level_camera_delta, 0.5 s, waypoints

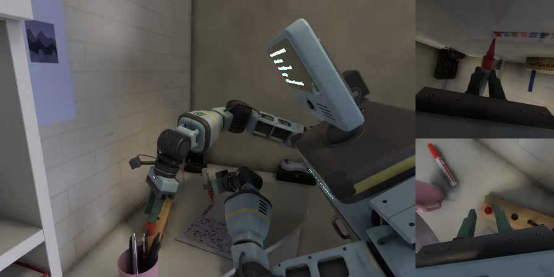R -147 393 593, -30 94 -17, -49 0 87, 36. L 18 421 831, -56 45 69, -77 1 -64, 17. Base. Camera 496, 1 27 96, 100 -3 0

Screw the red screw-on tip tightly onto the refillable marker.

R500500500 L495510499504500503490
